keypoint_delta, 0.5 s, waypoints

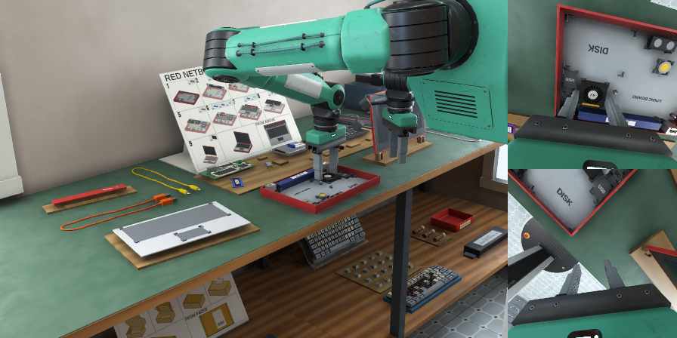R 360 520 1524, 0 100 -2, -20 1 98, 45. L 173 560 1523, 0 100 0, -71 0 -70, 51. Base. Camera 582, -1 34 94, 100 3 0

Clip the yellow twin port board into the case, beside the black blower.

R496500502498500506500500494 L496459486499500500499500500 B500500500
